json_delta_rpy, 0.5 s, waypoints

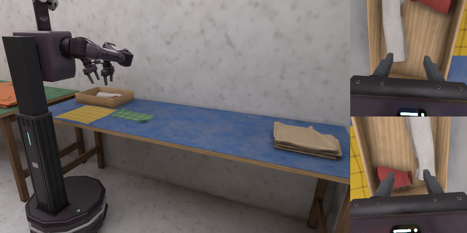R 537 -13 178, 25 21 -95, 97 1 25, 60. L 536 122 179, 24 -20 -95, -97 -1 -25, 62. Base. Camera -946 -1266 576, 85 39 -35, 41 -91 0

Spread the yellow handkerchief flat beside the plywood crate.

{"right": {"position": {"x": -0.8, "y": 0.5, "z": 0.3}, "rotation": {"roll": 0.0, "pitch": 0.3, "yaw": 0.0}}, "left": {"position": {"x": -0.7, "y": -0.5, "z": 0.4}, "rotation": {"roll": -0.1, "pitch": 0.5, "yaw": 0.0}, "grip": 0.54}, "base": {"forward": 0.0, "left": -0.1, "turn_left": 0.0}}
